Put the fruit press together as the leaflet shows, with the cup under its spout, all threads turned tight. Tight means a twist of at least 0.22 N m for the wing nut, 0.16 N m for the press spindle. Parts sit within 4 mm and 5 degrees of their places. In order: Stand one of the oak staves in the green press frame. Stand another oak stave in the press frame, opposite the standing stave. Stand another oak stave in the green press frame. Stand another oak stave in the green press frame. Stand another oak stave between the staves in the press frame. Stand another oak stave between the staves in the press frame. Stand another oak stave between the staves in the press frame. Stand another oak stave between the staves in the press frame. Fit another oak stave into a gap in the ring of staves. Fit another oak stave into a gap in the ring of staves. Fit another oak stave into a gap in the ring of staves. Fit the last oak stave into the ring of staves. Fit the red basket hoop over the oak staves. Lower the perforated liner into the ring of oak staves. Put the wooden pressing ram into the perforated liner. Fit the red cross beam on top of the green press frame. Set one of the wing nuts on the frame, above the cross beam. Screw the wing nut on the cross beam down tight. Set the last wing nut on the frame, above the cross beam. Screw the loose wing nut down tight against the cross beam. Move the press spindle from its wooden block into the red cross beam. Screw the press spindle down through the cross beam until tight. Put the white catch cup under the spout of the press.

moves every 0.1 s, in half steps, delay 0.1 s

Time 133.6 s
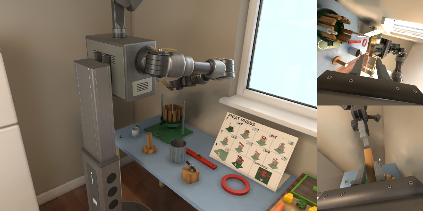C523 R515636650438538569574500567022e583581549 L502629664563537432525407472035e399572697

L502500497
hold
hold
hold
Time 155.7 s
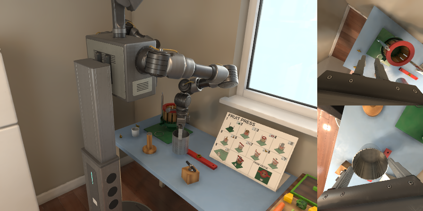C523 R536676561500600500517500599099e587581539 L494647673500600500581500442027e445546691

R558376503e527376458 L563498430500556500500e579490463
R557376505e521378447 L561500431500556500500e576492461
R558374508e513380438 L561500431498556499500e576494456
R558374508e503382435 L560500433498554499500
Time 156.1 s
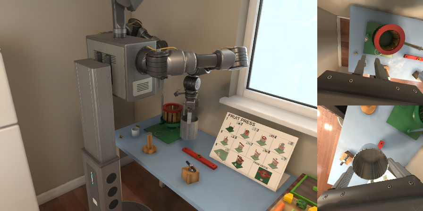C523 R548651562500600500517500599099e592557529 L506647660499600500553500415027e460544683

R556378507e493378436 L556498440501548498500
R554382506e485388438 L550498446501544498500
R543404506e485418450 L537500459500534500500
R530430504e487448462 L527500469500526500500
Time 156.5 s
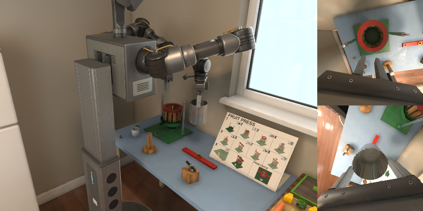C523 R558630563500600500517500599099e591539520 L516646650500600500527500404027e470543676

R517464503 L513500485
R505486503 L505500496
L499500502498500499500
hold
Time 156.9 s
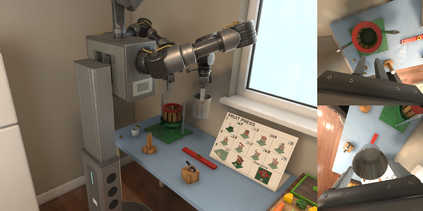C523 R560624563500600500517500599099e589532514 L518646647500600500519500402027e474543672

hold
B500500495
B500500482
R501500498 L501500498 B500500463
